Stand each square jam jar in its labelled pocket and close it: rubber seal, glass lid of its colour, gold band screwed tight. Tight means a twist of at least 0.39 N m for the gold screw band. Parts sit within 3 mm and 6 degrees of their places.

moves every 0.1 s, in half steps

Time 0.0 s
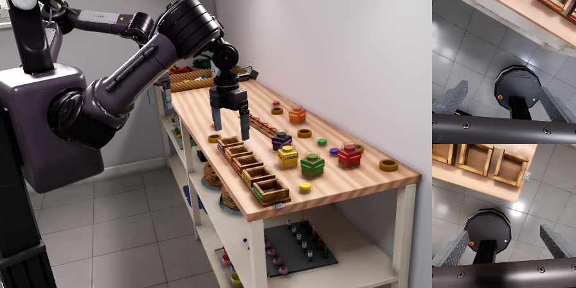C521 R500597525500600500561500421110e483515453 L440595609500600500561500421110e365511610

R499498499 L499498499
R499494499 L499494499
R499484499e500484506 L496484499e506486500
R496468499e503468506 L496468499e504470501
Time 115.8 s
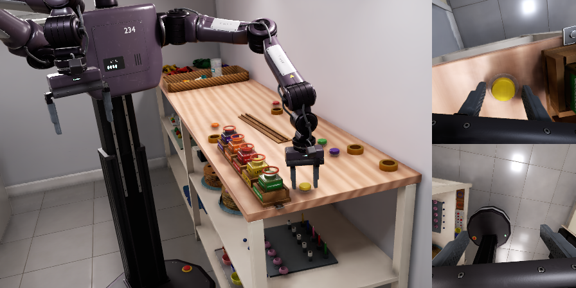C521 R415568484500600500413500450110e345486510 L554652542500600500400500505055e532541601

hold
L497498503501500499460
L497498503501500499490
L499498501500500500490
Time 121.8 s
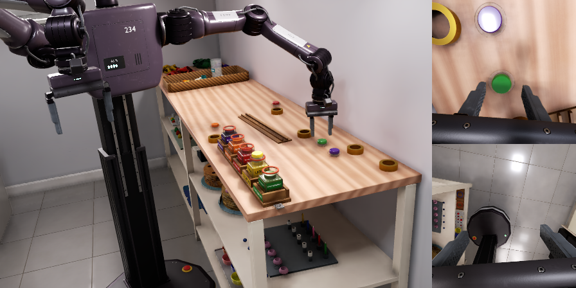C521 R415568485500600500413500450110e345486510 L588645631499600500400499505055e530533656

hold
hold
hold
hold
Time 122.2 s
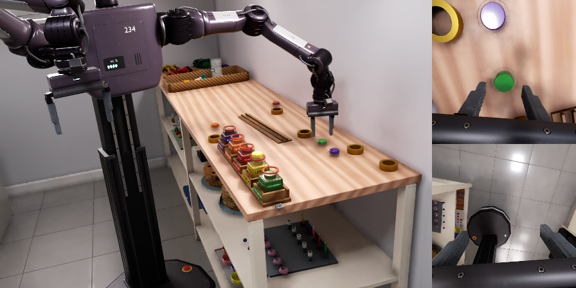C521 R415568485500600500413500450110e345486510 L588645631500600500400500505055e530533655

hold
L497520503
L496538501
L497532500
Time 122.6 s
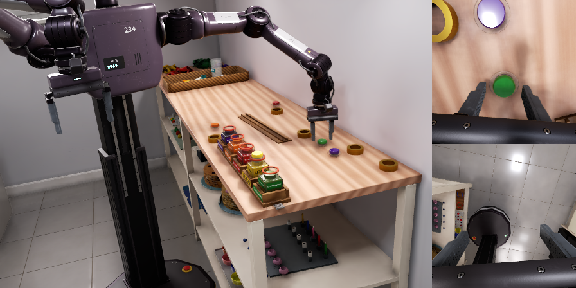C521 R415568485500600500413500450110e345486510 L588650631500600500400500505055e531535653

L496518501
L496508501
hold
hold
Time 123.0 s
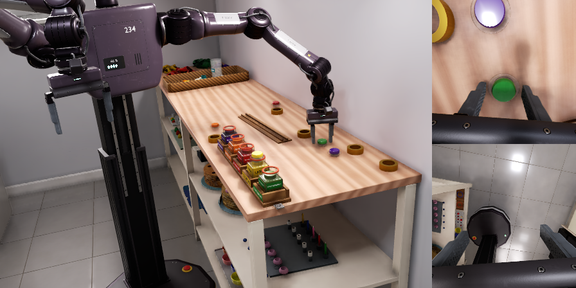C521 R415568485500600500413500450110e345486510 L588652631500600500400500505055e531536651

L497498500500500500460
L497498500500500500460
L497498500500500500460
hold
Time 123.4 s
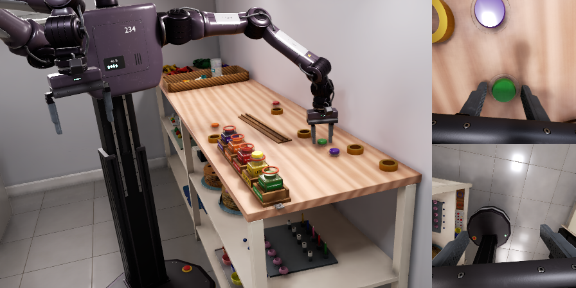C521 R415568485500600500413500450110e345486510 L588652631499600500400499505048e531536651

L496496501500500500460
L496498501500500500460
L499498501500500500490
L499498501500500500490
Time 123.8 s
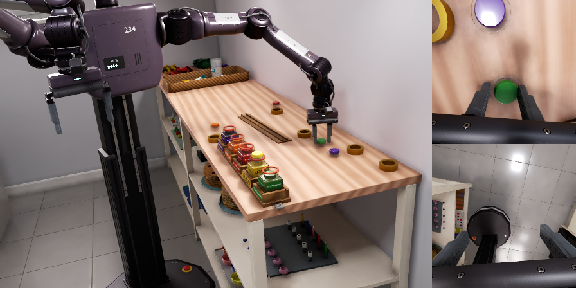C521 R415568485500600500413500450110e345486510 L588652631499600500400499504042e531536651

L497498500500500500490
hold
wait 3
L497498500499500499510
hold
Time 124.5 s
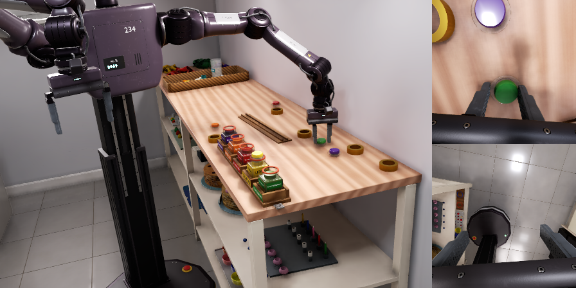C521 R415568485500600500413500450110e345486510 L588652631499600500400499504042e531536651

hold
hold
hold
hold
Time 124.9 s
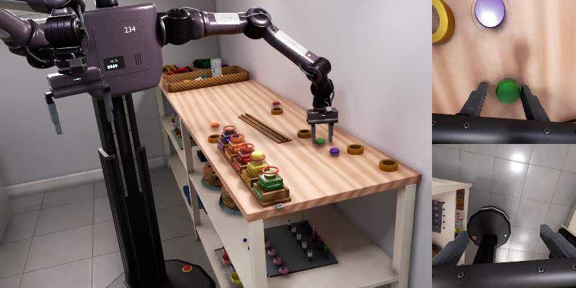C521 R415568485500600500413500450110e345486510 L588652631499600500400499505052e531536651

L496490501501500499503
L496474501
L497464503500500500500
L493464504
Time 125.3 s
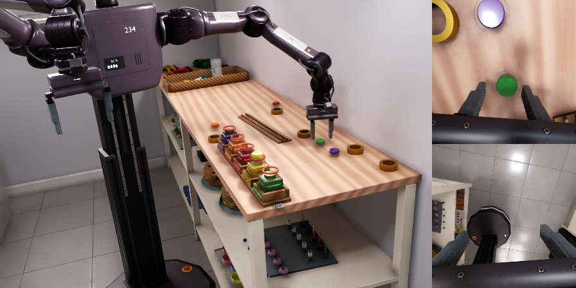C521 R415568485500600500413500450110e345486510 L588647631500600500400500505055e530534654

L494474503
L496488501
hold
hold
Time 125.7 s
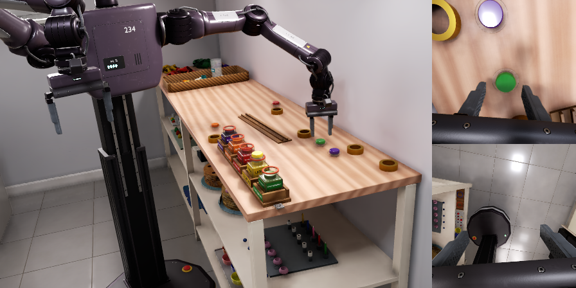C521 R415568485500600500413500450110e345486510 L587645632500600500400500505055e530533656

hold
L493514501
L492526503
L494522503
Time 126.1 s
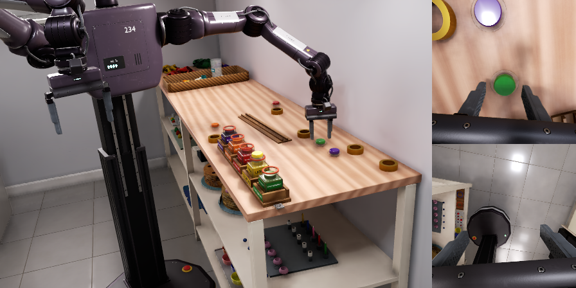C521 R415568485500600500413500450110e345486510 L587649632500600500400500505055e530534655

L497514500
L497512500
L497512500
L496508501
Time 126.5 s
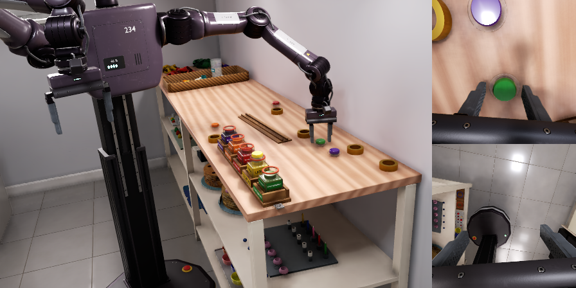C521 R415568485500600500413500450110e345486510 L587652632499600500400499505055e531535653

hold
hold
L497496500500500500460
L499496499500500500460
L499498499499500499460
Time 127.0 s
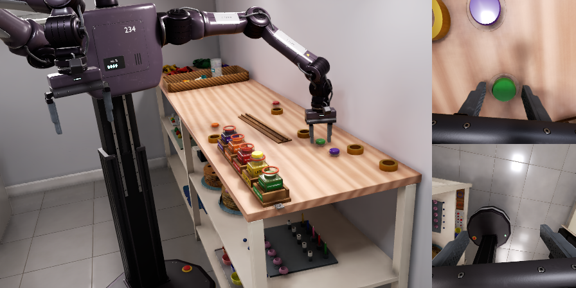C521 R415568485500600500413500450110e345486510 L586652632499600500400499505051e531535652

L497498500499500499460
L496498501500500500464
hold
hold
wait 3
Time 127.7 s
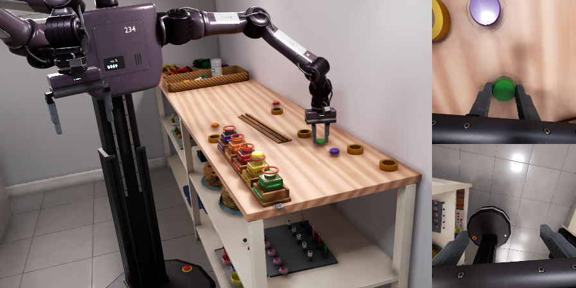C521 R415568485500600500413500450110e345486510 L586652632500600500400500505035e531535653

L490470487
L480446472
L461446448
L447458426
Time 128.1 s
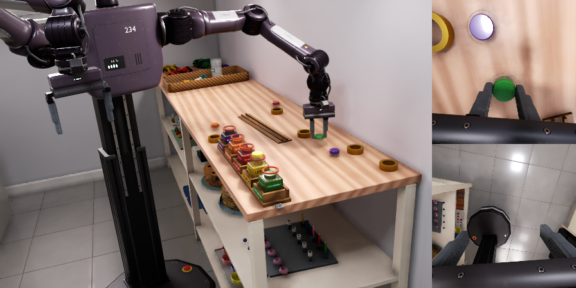C521 R415568485500600500413500450110e345486510 L582644625500600500400500504035e529532658

L443468413
L444472411
L444472411
L443472413
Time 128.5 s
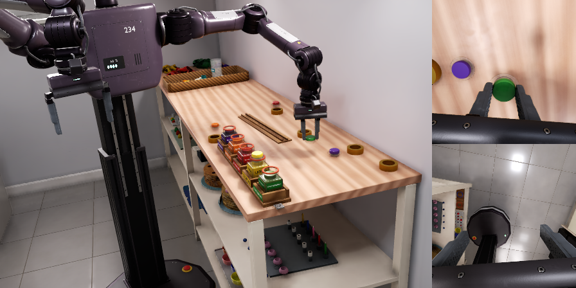C521 R415568484500600500413500450110e345486510 L570638605500600500400500505035e529532656

L441472414
L441472414e519498457
L441472412e521496450
L443470413e519496443
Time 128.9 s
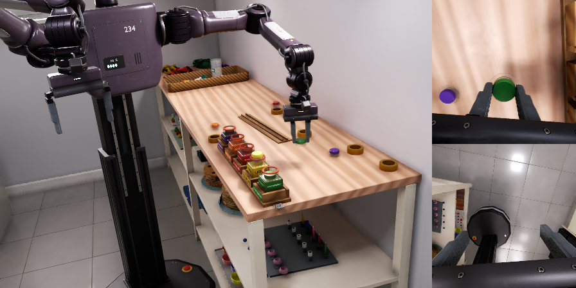C521 R415568485500600500413500450110e345486510 L558632586500600500400500504035e533532649

L443470413
L443472413
L441474414
L443472413
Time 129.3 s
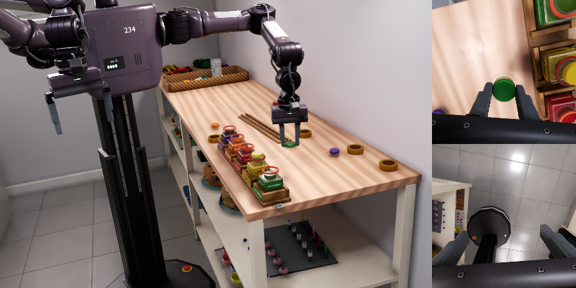C521 R415568485500600500413500450110e345486510 L546626566500600500400500504035e536531635

L443472413
L443472413e503488411
Re507500499 L440480413e495474402
L443490416e486468400
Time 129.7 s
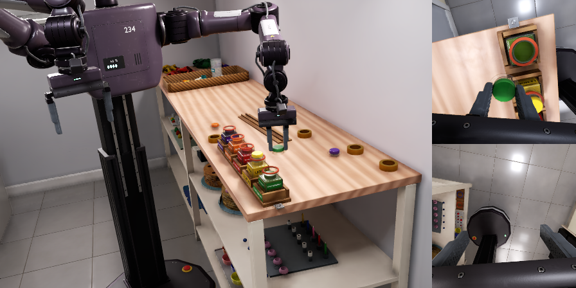C521 R415568485500600500413500450110e345486510 L533621547500600500400500504035e536528617

L455516434e485490418
L470538456e484510437
L484532482e491514466
Le497508489
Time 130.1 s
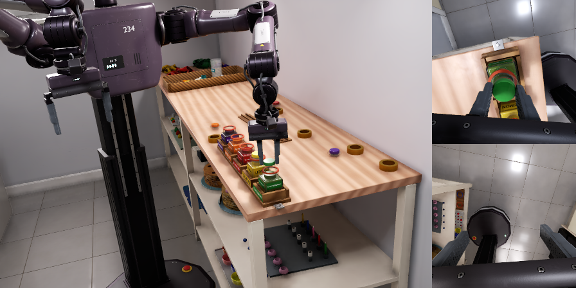C521 R415568484500600500413500450110e345486510 L526626536500600500400500504035e533528604

hold
hold
L499500501
hold
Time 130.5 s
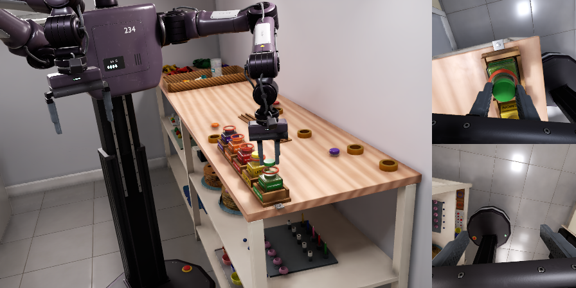C521 R415568485500600500413500450110e345486510 L526627536500600500400500504035e534528604

L497504500
L499514501
L500516503
L499512504
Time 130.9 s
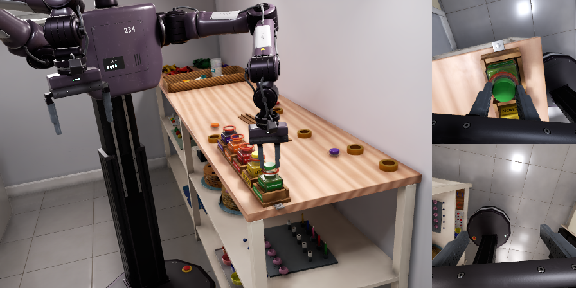C521 R415568484500600500413500450110e345486510 L527629536500600500400500504035e533529603

L497506503500500500526
hold
hold
hold
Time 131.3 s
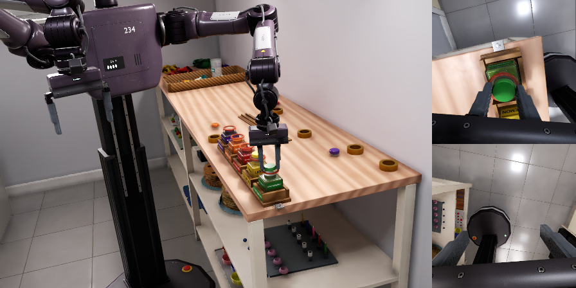C521 R415568485500600500413500450110e345486510 L526630536500600500400500504043e533530603

hold
hold
hold
hold
L499484501
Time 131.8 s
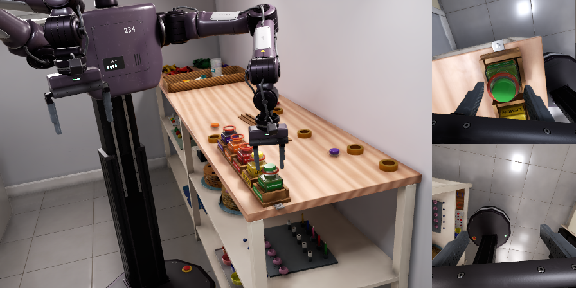C521 R415568484500600500413500450110e345486510 L526630536500600500400500504061e533530603

L501470504500500500494
L517460522
L539458543
L557476562
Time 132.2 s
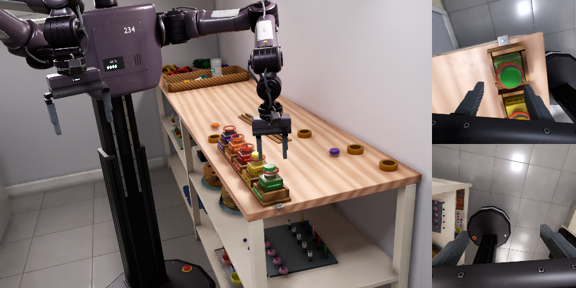C521 R415568484500600500413500450110e345486510 L531622540500600500400500505057e535527610

L567502574
L572520578e505504555
L571526576e503502551
L569526573
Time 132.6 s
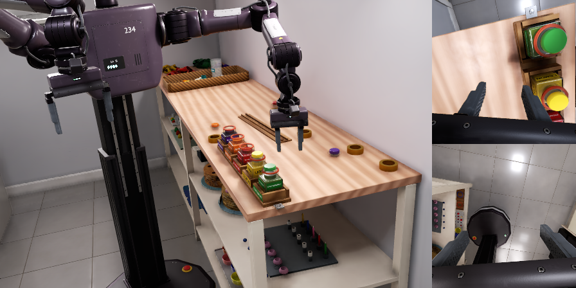C521 R415568485500600500413500450110e345486510 L547626557499600500400499505055e536527624

L567526574
L569526576
L569526576
L569526576
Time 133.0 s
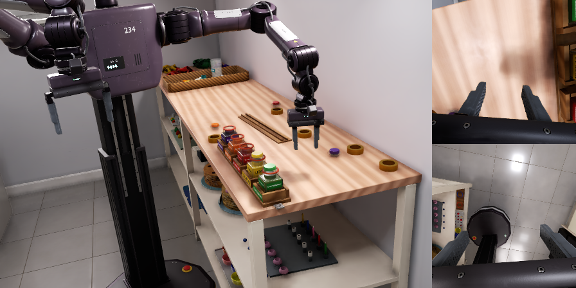C521 R415568485500600500413500450110e345486510 L562632573499600500400499505055e536530634

L570526574
L570526574
L569524573e501504499
L567526574e501504490
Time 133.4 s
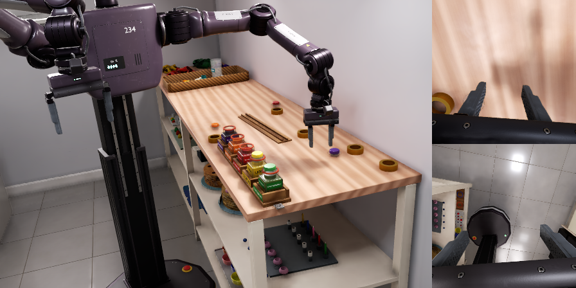C521 R415568485500600500413500450110e345486510 L578638590499600500400499504055e535531638

L567524571e498516487
L559526566
L547526555
L527514532
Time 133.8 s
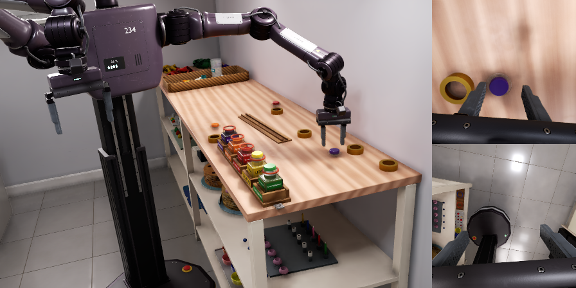C521 R415568485500600500413500450110e345486510 L592645604499600500400499505055e536535635

hold
hold
hold
hold
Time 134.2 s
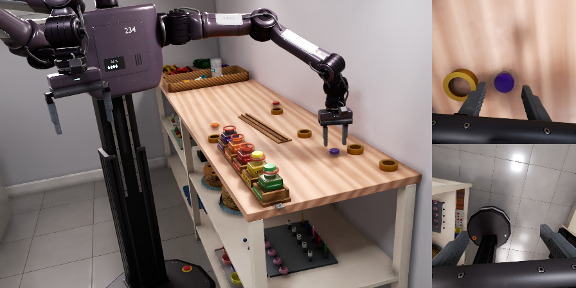C521 R415568485500600500413500450110e345486510 L593645605499600500400499505055e536536634

hold
L497514503
L494528503
L493522501
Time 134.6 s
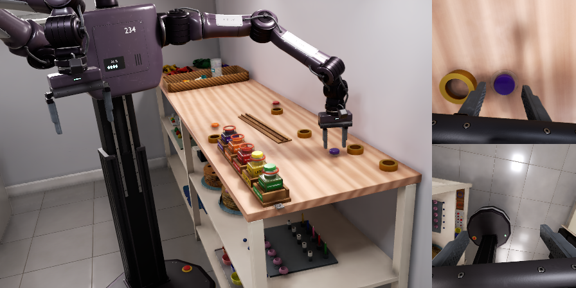C521 R415568485500600500413500450110e345486510 L593648605499600500400499505055e536537633

L497510500
L497508500
L496512501
hold
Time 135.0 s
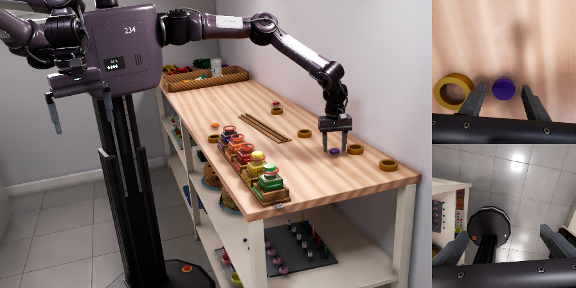C521 R415568485500600500413500450110e345486510 L593652605499600500400499505055e536539631

L497500503
hold
L496498501500500500460
L496498501500500500460
L496496501500500500460
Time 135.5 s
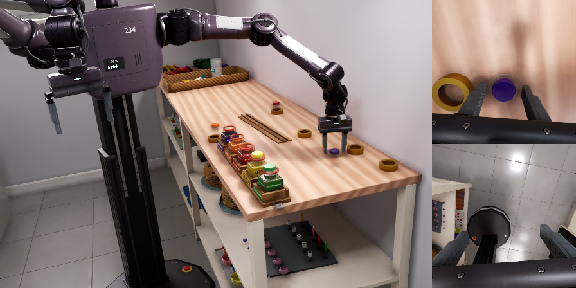C521 R415568485500600500413500450110e345486510 L593652605499600500400499504053e536539631

hold
L497498500499500499460
L499498501500500497464
hold
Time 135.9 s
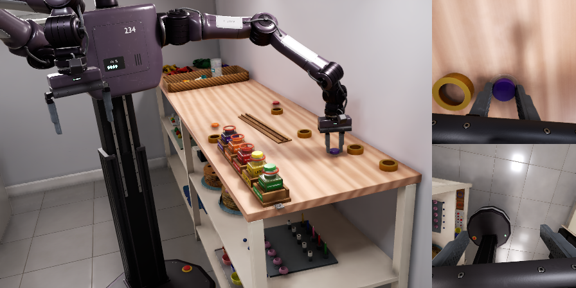C521 R415568485500600500413500450110e345486510 L593652605500600500400500504035e536539632

L497498500500500500500
hold
hold
L496498501
hold
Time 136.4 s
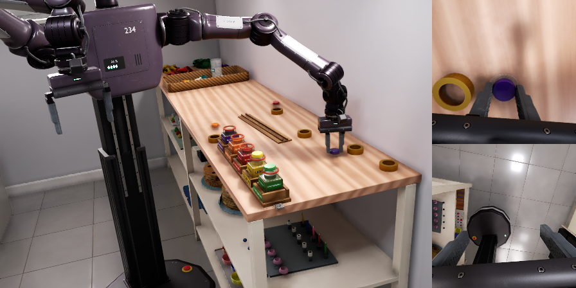C521 R415568485500600500413500450110e345486510 L593652605500600500400500505035e536539632

hold
L496472501
L497446500
L497426500
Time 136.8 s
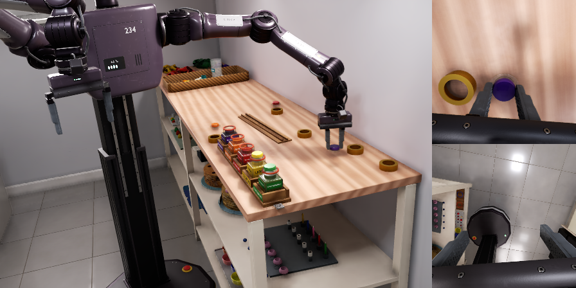C521 R415568485500600500413500450110e345486510 L593647605500600500400500505035e535536635

L496418501
L496414501
L497416500
L497426500
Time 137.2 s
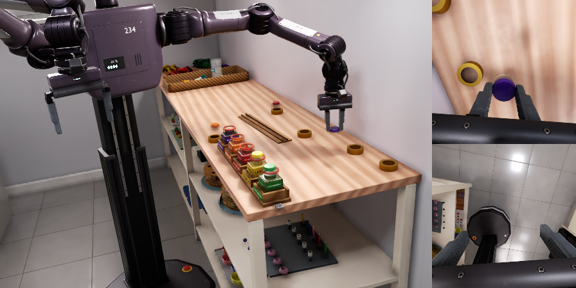C521 R415568485500600500413500450110e345486510 L593629605500600500400500505035e534531642

L497440500
L497464500
hold
hold
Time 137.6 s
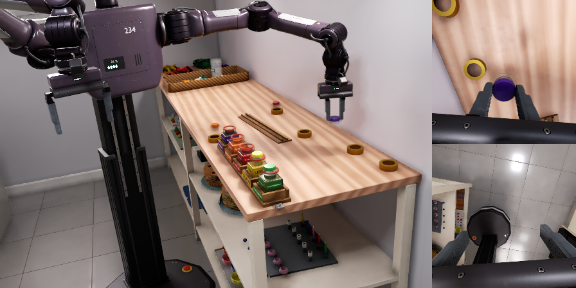C521 R415568485500600500413500450110e345486510 L593621605500600500400500505035e534529644

hold
B498498502
B491490509
B481480520
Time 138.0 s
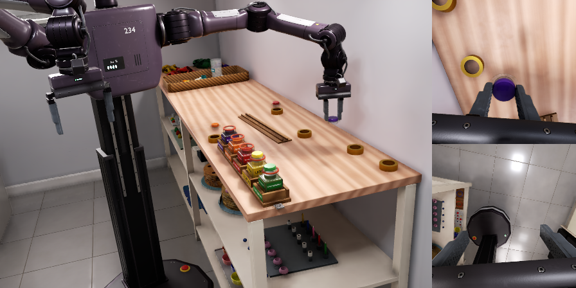C521 R415568485499600500414499448110e344486510 L591622609499600500400499503035e531529646

B472471529
B466463536
B462457540
B460455542
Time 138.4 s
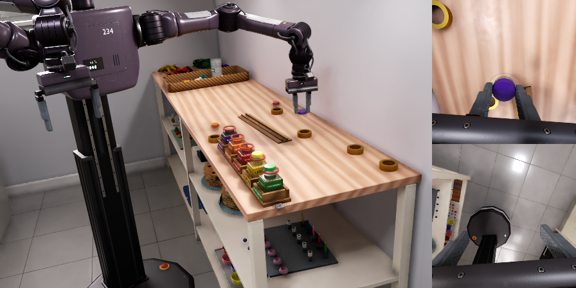C521 R404568493500600500421500439110e333486509 L565620636500600500400500491035e506529665

B461457541
B464460539
B469466534
B476475526
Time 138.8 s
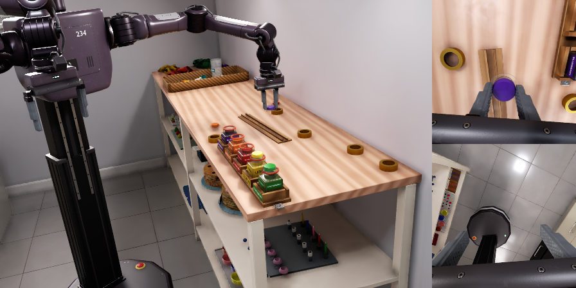C521 R396568497500600500428500430110e324486506 L540620658500600500402500480035e476529679

B485484516
hold
hold
hold
